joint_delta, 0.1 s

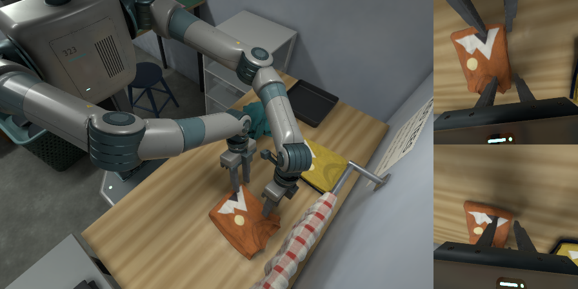R joints 94 -9 -118 77 -99 71 -89, 642 114 839, 29 -15 -95, 4 99 -14, 46. L joints 77 18 -84 59 84 -77 37, 770 111 839, 4 -16 -99, 5 99 -15, 47. Torso joints 707. Base. Camera 825 -216 1608, -39 42 -82, 74 67 0

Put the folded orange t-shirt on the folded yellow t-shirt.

R476496486483484485499500 L481488498478489516493500 B500500500
